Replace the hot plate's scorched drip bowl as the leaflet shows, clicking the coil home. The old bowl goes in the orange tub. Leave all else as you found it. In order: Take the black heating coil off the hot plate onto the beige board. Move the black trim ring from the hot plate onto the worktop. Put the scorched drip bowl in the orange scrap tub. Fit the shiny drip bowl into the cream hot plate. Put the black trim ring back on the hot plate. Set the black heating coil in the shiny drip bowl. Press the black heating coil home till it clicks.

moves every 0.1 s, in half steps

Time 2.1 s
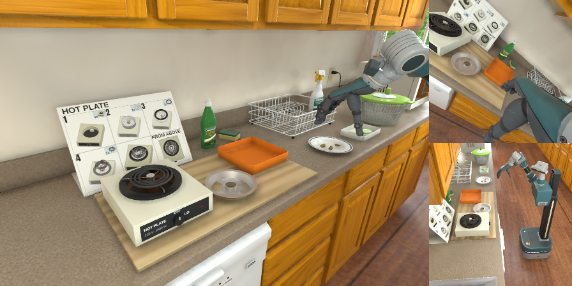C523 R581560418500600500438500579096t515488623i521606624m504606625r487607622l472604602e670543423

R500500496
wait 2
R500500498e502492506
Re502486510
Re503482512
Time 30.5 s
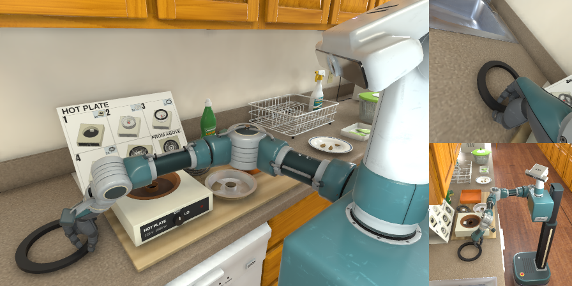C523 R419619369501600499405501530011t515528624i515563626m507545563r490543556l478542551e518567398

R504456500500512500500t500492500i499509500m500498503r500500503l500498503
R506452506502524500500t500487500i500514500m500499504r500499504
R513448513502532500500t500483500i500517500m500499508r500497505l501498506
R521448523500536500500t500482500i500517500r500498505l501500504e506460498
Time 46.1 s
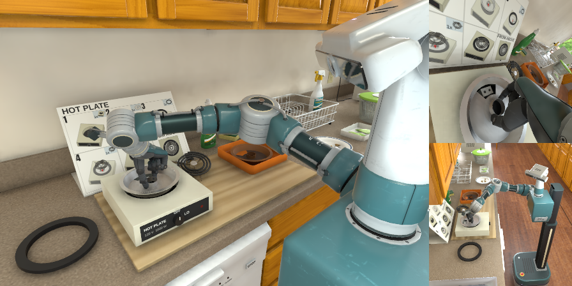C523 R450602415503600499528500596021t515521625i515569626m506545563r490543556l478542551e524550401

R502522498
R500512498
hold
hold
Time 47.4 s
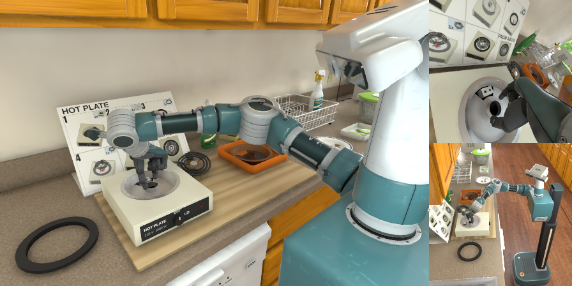C523 R450601414503600498525501597028t515516625i514575626m506545564r490542557l478542551e525550401

R485466475498472500500t500488500i500514500m500498507r500498507l501498506
R476478463498466500500m500500506
R470486457500464500500t500497499m500500505r500500504l500500503
R468492453500464500500r500500502l500500502
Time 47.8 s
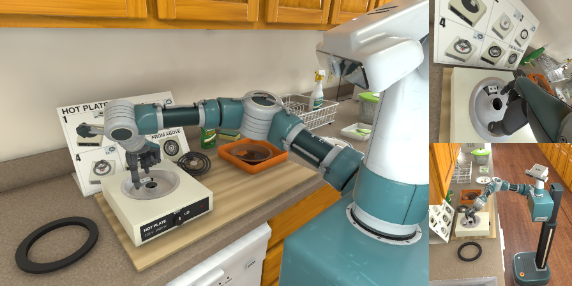C523 R445595408503600498503502600046t515505625i514588626m506543572r490541563l479540557e525547400

R470496453498464500500r500500502l500500502
R470500453498464500500
R470500453498464500500
R470502453496464500500r500500501
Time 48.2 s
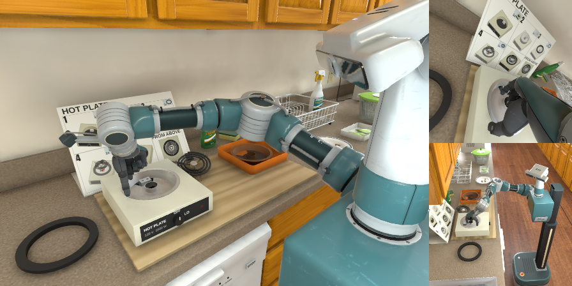C523 R439595398504600498476503597046t515505624i514589626m506543574r490541565l478540559e523547398

R470504453496464500500
R470504453498464500500
R470506453498464500500
R472508455498464500500
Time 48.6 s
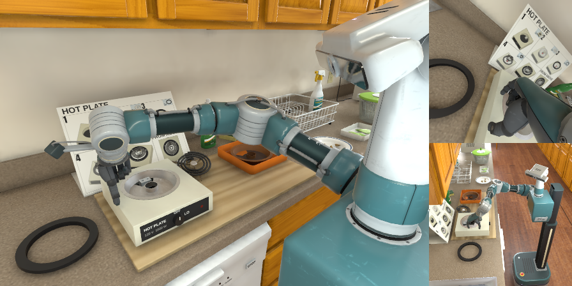C523 R432596388506600497451505587046t515505624i514589626m506543574r490541566l478540559e521549396

R472510455498464500500
R472510455498464502500
R470514455498464502500
R472520457496464500500
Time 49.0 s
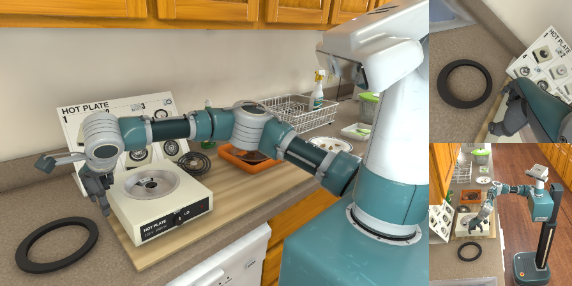C523 R426598379506600498430506571046t515505624i514589626m506543574r490541566l478540559e518552394

R474524459496464500500e488518493
R476528461498464500500
R479534465498464500500
R483538473498466502500
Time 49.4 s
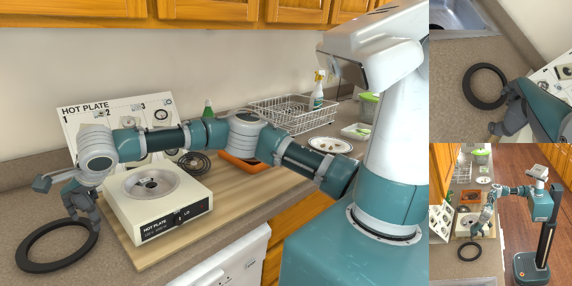C523 R420605371508600498413508549046t515505624i514589626m506543574r490541566l478540559e515557393

R489538482498470502500
R496534490498474500500
R498528494498482500500
R500522496498488502500
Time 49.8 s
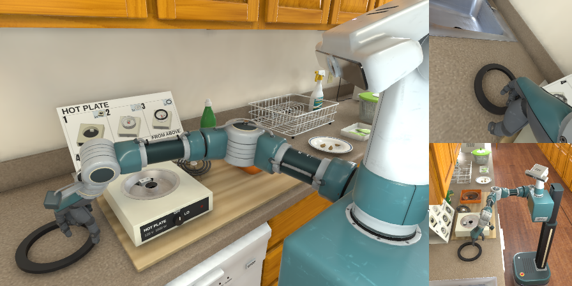C523 R419612368508600498406508532046t515505624i514589626m506543574r490541566l478540559e515563394

R502512498
hold
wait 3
R502500500
hold
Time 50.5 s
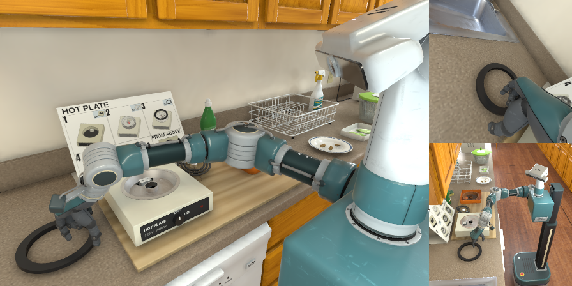C523 R419614368507600497405508530046t515505624i514589626m506543574r490541566l478540559e515564395

hold
hold
R502510498t500507500i500497499
R502522500t500513500i500492499
R502528500t500513501i500490500
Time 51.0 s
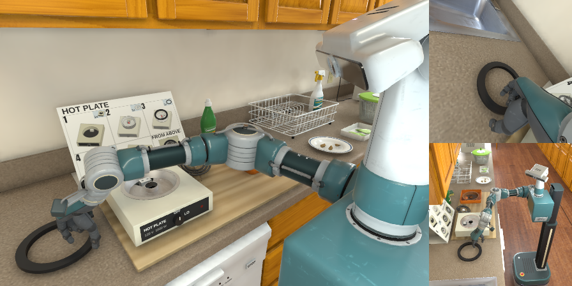C523 R419617368507600497405508530034t515514624i514583625m506543574r490541566l478540559e516565395

R502526500t500511500i500488500
R502518498t500509500i500488500
R502510498t500508500i500487500e500500500
R502504498t501508500i501488500
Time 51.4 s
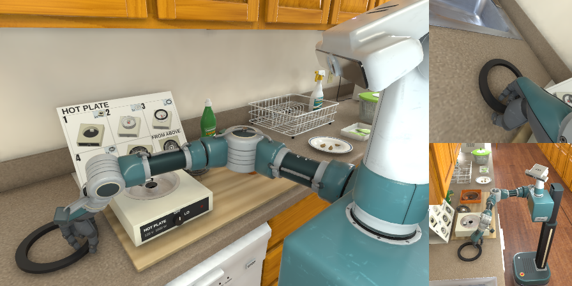C523 R419620368507600497405508529016t515525624i515568626m506543574r490541566l478540559e516567395

Rt500509500i501487500
Rt500510500i500494500
Rt500504500i500498500
Rt501506498i502492497m500500499r500500499
Rt502512495i503484494m500500497r500500497l500500498
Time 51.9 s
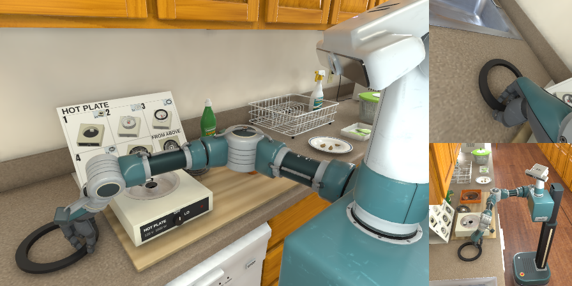C523 R419620368507600497405508529007t515530625i516561626m506543574r490541565l478540559e516567395

Rt502518493i504479492l501500497
Ri503481493m500500497r500500497
Rt501520494i502481493m500500497r500500497l501501498
R502494498502500504500m500500497l500500498
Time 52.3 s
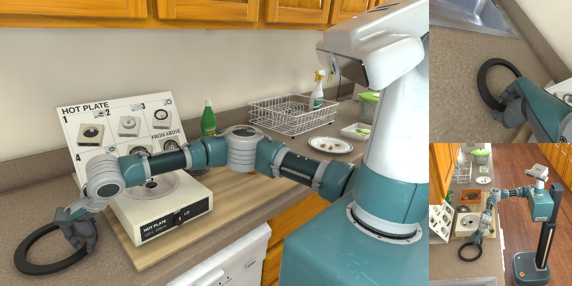C523 R419621368507600498405507530006t515530624i516560625m506543569r490541562l479540556e516567395

R502486500504500508500m500500497r500500497l500500498
R504474500502502510500
R504462500502504508500t503519494m500500497r500501497l500501498
R506442500502512504500
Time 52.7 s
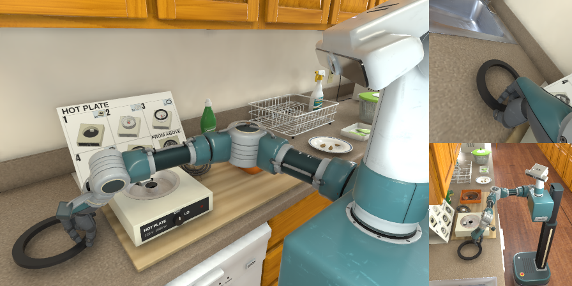C523 R419614369501600500405501532006t514531624i515561626m506544566r490541558l479541553e517565397

R512422505502518502500i504480492m500500497r500501498l500501498
R529412515500524500500e514446503
R547412528500526500500m500501498r499501498l500501498e529442515
R568428543500528500500e547452532
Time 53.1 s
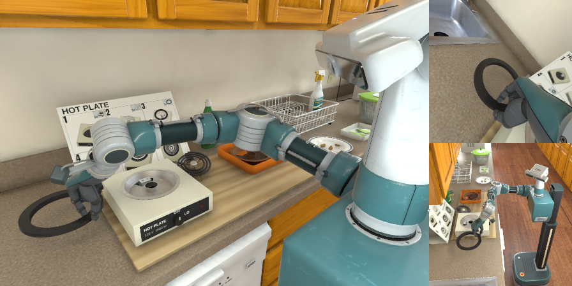C523 R426596373500600500412501548006t514531624i518560626m506544564r490542556l478542551e521554398

R582450553500528500500e560468544
R589474558500528500500e570480549
R593490560500528498500e572488547
R593500562500528498500t505518494r500501500e574494545
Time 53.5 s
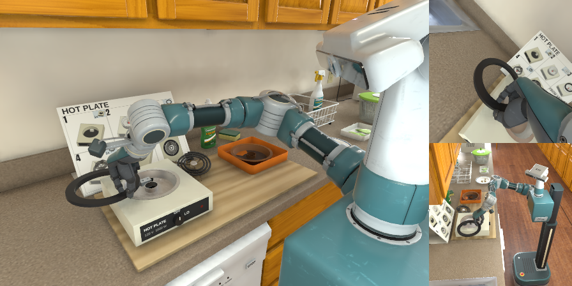C523 R445592386500600499425501566006t514531624i518560626m506545563r490542556l478542551e535548408

R591506560500528498500e572500541
R582512553502524498500e566506535
R568518543502520498500e555508528
R543524526500514498500e535510517
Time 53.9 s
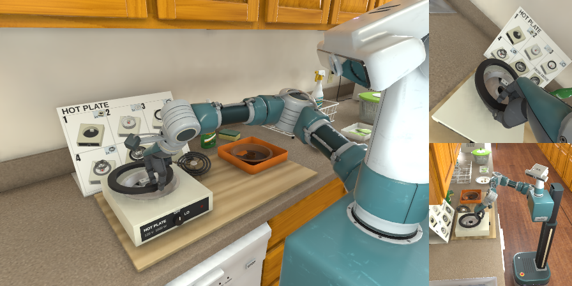C523 R461594397500600499436501577006t515531624i518560626m506545563r490543556l478542551e549549416

R521524513500510498500
R506516502
hold
hold
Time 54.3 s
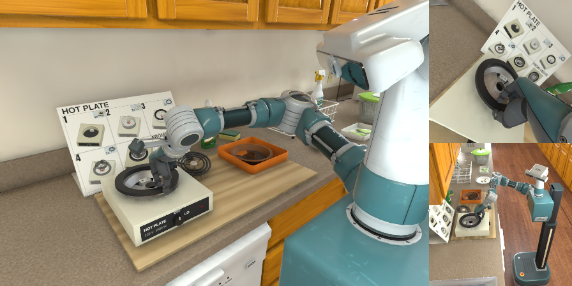C523 R462597398501600499439501579006t516531624i518560626m506545563r490543556l478542551e551550417

hold
Rt505518494i501480492
hold
R498498496
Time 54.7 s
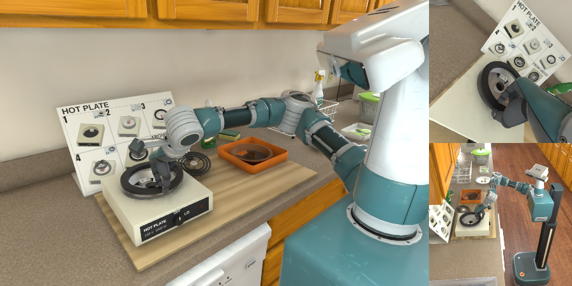C523 R462597398501600499439501579006t519531624i515560625m506545563r490543556l478542551e551550417

hold
Rt500519494i503481493
hold
hold
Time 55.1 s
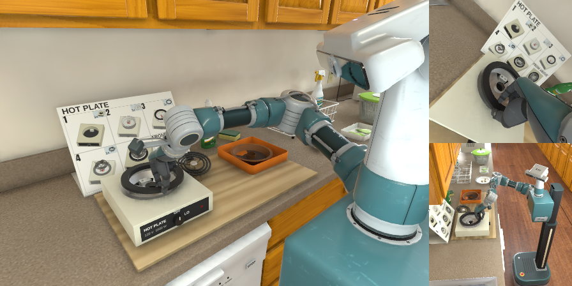C523 R462597398501600499439501579006t519531624i515561626m507545563r490543556l478542551e551550417

R494502494
R490504490502500496500t500518494i504480492
R488506491
R490506490504500496500
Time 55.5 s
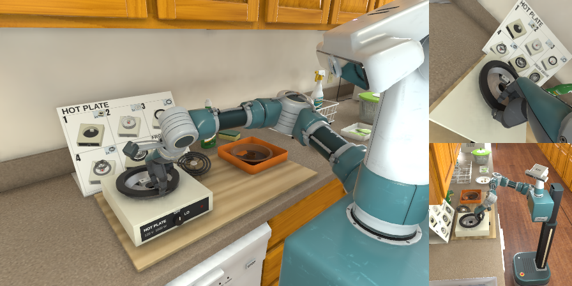C523 R460598397503600500439502579006t517532624i517561626m506545563r490543556l478542551e549550416

R494510494
R498512496
hold
R500502496500500500500
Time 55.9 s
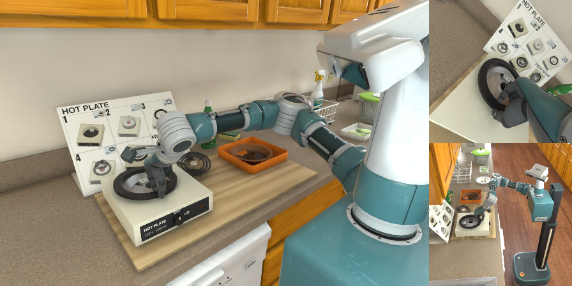C523 R460600397504600501439502579006t517531624i517561626m506545563r490543556l478542551e547551416

R500500496
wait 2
R504502500
R508502502
hold
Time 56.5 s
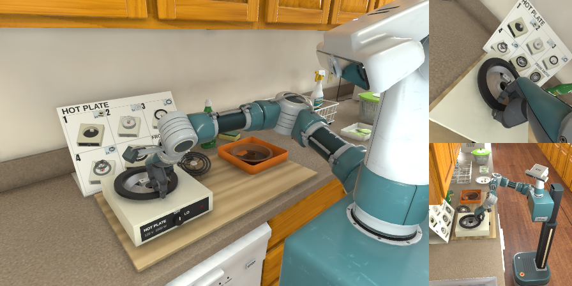C523 R461600397504600501439502579006t517531624i518561626m506545563r490543556l478542551e548551416

hold
hold
R502500500500500496500
R506500502502500494500
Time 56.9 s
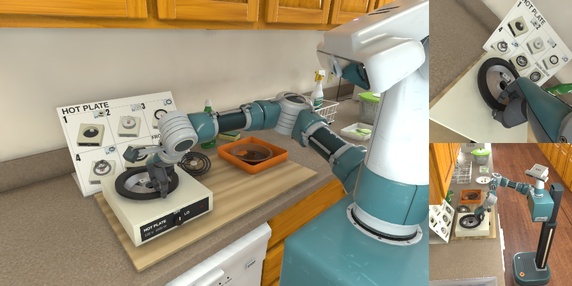C523 R461600398506600501439503579006t517531624i518560626m506545563r490543556l478542551e548551416

R508500504502500494500
R508500504502500496500
hold
R502498498502500498500
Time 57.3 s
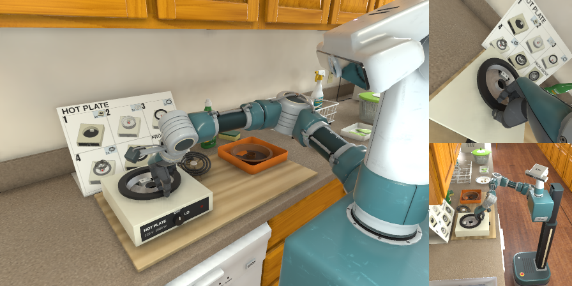C523 R463600399508600502439504579006t517531624i518560626m506545563r490543556l478542551e549551416

hold
hold
R500500498t502514496i501484495
R502502498t501505499i500495499
Rt500499500i500501500
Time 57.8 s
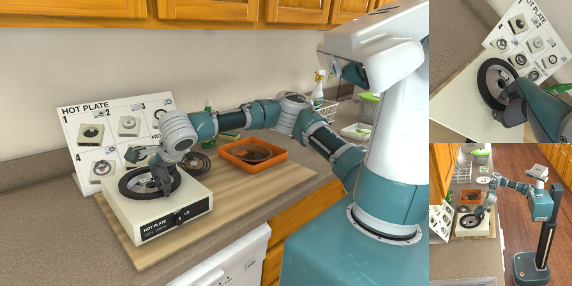C523 R463601399509600502439504579007t516531624i517561626m506545563r490543556l478542551e548550416

R500498498t500499500
R500484498t500498500i500501500
R502466500500502502500t500498500i500502500
R509458522502512504500t500495500i500506500m500500502r500499501l500499501
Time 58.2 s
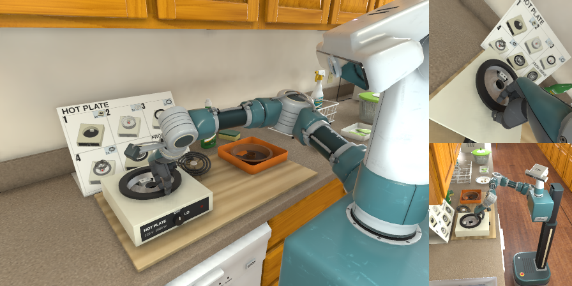C523 R463597399508600502439503579010t516528624i517563626m506545563r490543556l478542551e549549416

R516460549506522508500t500497500i499506499m500499506r500500503e524480503
R523474575508530512500t499498500i498504499m500498507r500499504l501498505e534488509
R528488593510534512500m500499507r500498507l501499503e541500514
R530500599510536512500i499500500m500500505l501499506e537510514
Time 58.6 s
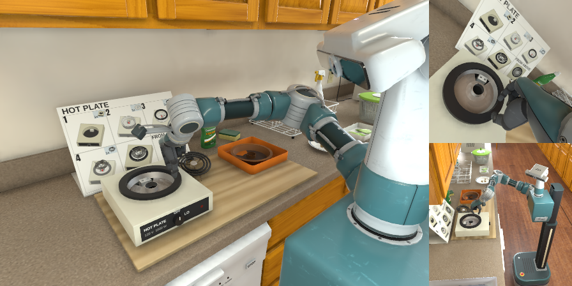C523 R467592415502600506457495590015t516525624i516569625m507543570r490541561l478540554e556547418

R530506599511536514500m500500502r500499504e535514515
R530510597511536514500m500501502r500500502l500499504e533516513
R530514599511536514500r500500502l500500502e526518511
R530518597510534512500e522524511
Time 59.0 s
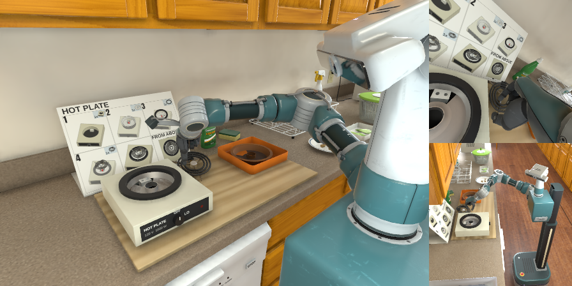C523 R474594437495599513483486597016t515525624i515569625m507543574r490540565l478539559e563550421

R528522593510534512500e516522509
R525528581510532512500
R521532565508528510500
R512530542506520508500
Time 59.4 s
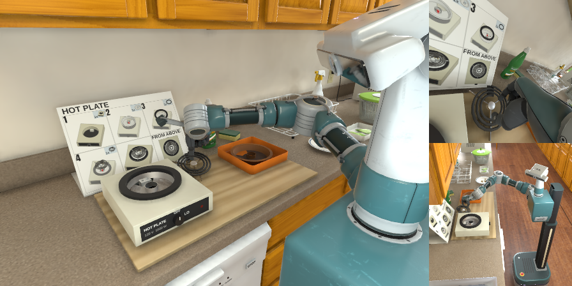C523 R479600456491597521507480598016t515525624i515569625m507544574r490540566l478539560e565555423

R505526520506512506500
R502516504504506502500
hold
R500498498
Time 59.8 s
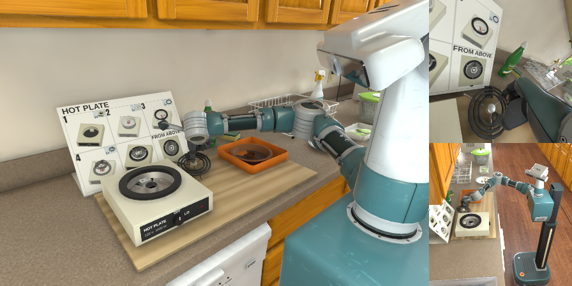C523 R480604459490597524513477597016t515525624i515569625m507544574r490540566l478539560e565557423

hold
R498500498
R498512500
R496524502500502502500
R496532504
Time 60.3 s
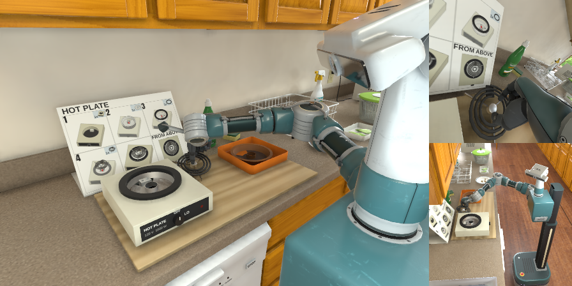C523 R479606459490597524513478597016t515525624i515569625m507544574r490540566l478539560e564559423

R494532506
R496530506e494512500
R496528504e496510500
R498516500
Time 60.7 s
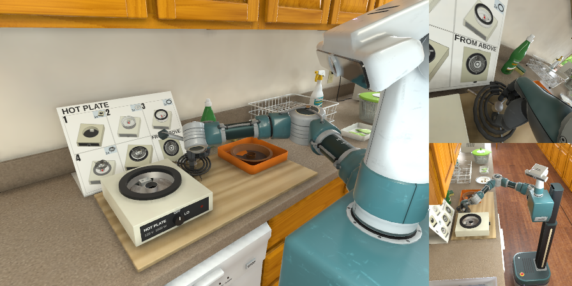C523 R478613461489597524514478596016t515525624i515569625m507544574r490540566l478539560e563562423

hold
hold
R500498496t500503500i500498500
Rt500508500i500492500
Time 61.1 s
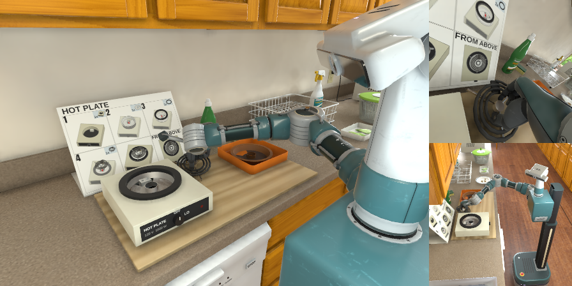C523 R478614461489597524514478596015t515526624i515568625m507544574r490540566l478539560e563562423

R500498496t500506500
Rt500505499i500495499r500500499l501500499
Rt501511496i502490496m500500497r500500497l501500497
Rt501516494i502484494
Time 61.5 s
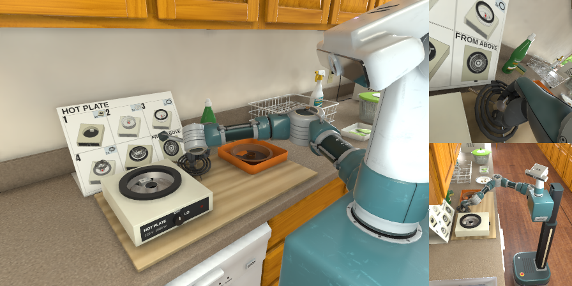C523 R478614461489597524514478596009t515530624i515565625m507544573r490540565l479539558e563562423

Ri502485495m500500497r500500497l501500497
Rt501516495i502484495m500500497r500500497l500500498
Rm500500497l500500498
Rm500500497r500500497l500500498
R500496496
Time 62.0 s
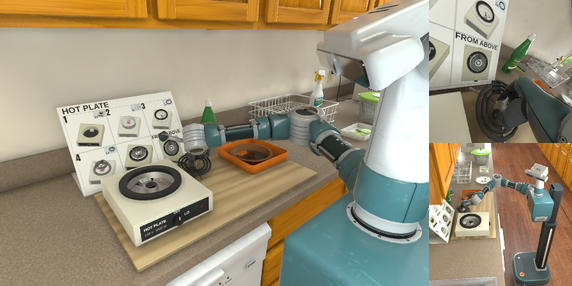C523 R478614461489597524514478596008t515531624i515564625m507544568r490540560l479540554e563562423

Rm500500497r500501497l500501498
hold
hold
R500482496m500500497r500501498l500501498
R500464496500498498500
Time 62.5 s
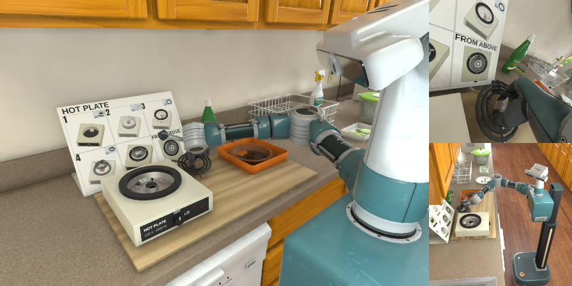C523 R478612461489597524514478597008t515531624i515564625m507544564r490541557l478541552e563562423

R498444490498496498500
R493432484494494496500m500501499r499502499
R483424467492490494500e488462491
R470426449490488494500e475456485
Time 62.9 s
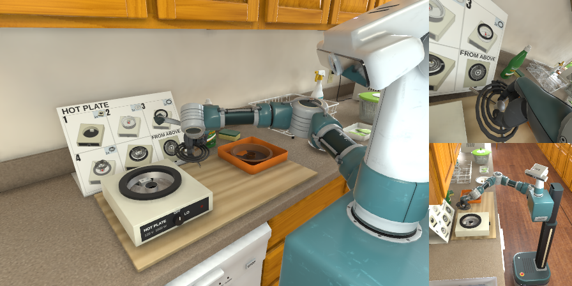C523 R476598456491598519508482598008t515531624i515564625m507545562r490543556l478541551e562555422

R459436434490490494500
R455450424492490494500
R450464416492488492500
R448474414490488492500
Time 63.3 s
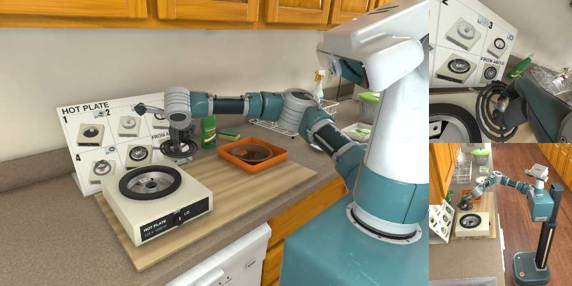C523 R466589440495599511499489599008t515531624i515564625m507545562r489543556l478541551e553549418

R448480412490490494500e445482472
R448486412490490494500
R448488412490488494500
R451496418490488494500
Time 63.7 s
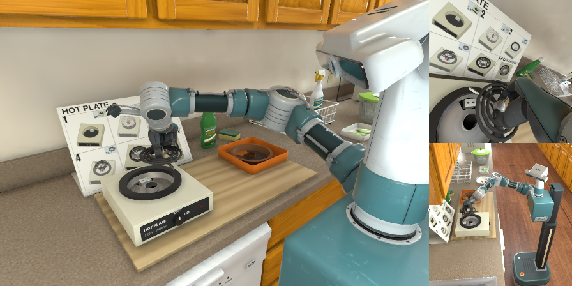C523 R455586421498600503490497599008t515531624i515564625m507545562r489543556l478541551e542546412

R463512435494492496500
R474528455496494498500
R487532479
R498528492e494510500
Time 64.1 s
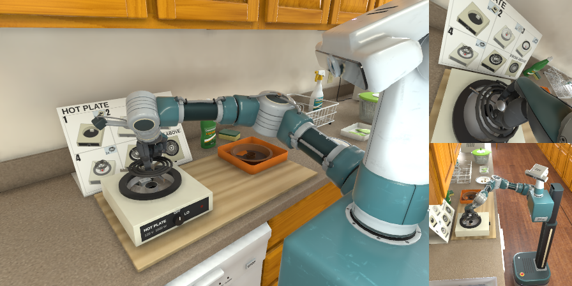C523 R450592414500600501487499599008t515531624i515564625m507545562r489543556l478541551e535549408

R502516496
R502502498500500500500
hold
R500498498
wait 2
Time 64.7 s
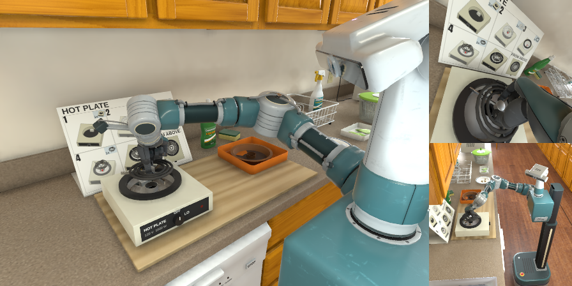C523 R451593414500600500487500599008t515531624i515564625m507545562r489543556l478541551e535549409

hold
R500500496
hold
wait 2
R500500498502502498500
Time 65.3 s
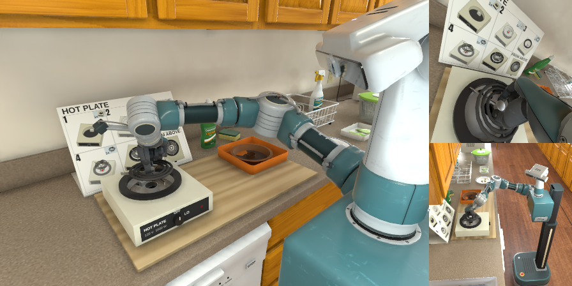C523 R451594414500600500487500599008t515531624i515564625m507545562r489543556l478541551e535549409

R498502498504504498500
R496506498504504498500
R498510496504502498500
R500514498
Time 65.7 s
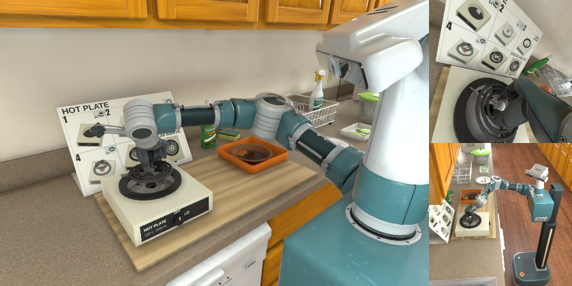C523 R450595414502600503489498599008t515531624i515564625m507545562r489543556l478541551e533550408

R500516498
R500518498
R500516496
R500510496
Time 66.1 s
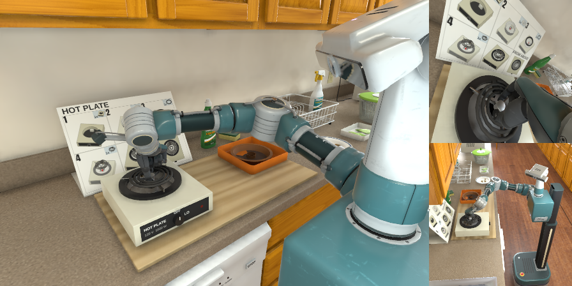C523 R450599414502600503489497599008t515531624i515564625m507545562r489543556l478541551e533552408

hold
R500504498
hold
Rt501519494i503480493
R502506498t503531487i506469486m500500501r500500501l500500501
R502510498t504536483i507464482
R502512498t504537482i507464481
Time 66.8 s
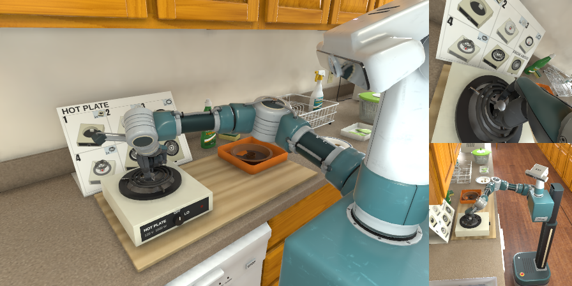C523 R450599414501600503489497599007t515532624i515563625m507545563r490543557l478541552e533552408

R502514498r500500499l501500499
R502520498t504536483
R500524498m500500499
R500528500
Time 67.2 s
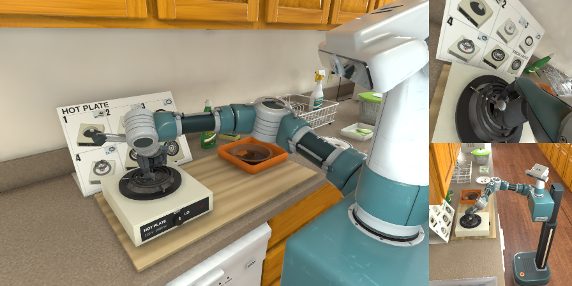C523 R450600414501600504489496599007t515533623i516564625m507545563r490543556l478541551e533553408

R500532500
hold
hold
R502518498
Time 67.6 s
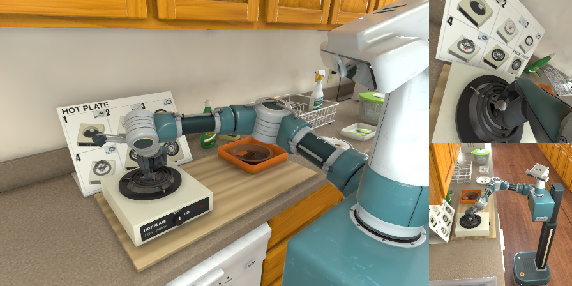C523 R450600414501600504489496599006t515533623i516563625m507545562r490543556l478541551e533553408

R502508498
R502500498
R502494498t505536482
R502492498
